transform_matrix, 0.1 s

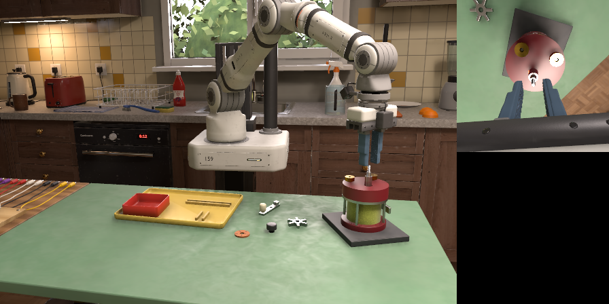R 580 424 179, 0 0 -100, -64 77 0, 27. Base. Camera 1568 271 438, -96 -17 -24, -17 99 -2
matrix: -0.765 -0.644 0.000 0.580 -0.644 0.765 -0.001 0.424 0.001 -0.001 -1.000 0.179; gripper: 0.027
base: 0.000 0.000 0.000

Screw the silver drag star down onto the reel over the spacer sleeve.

matrix: -0.681 -0.733 -0.001 0.577 -0.733 0.681 -0.004 0.404 0.003 -0.002 -1.000 0.194; gripper: 0.058
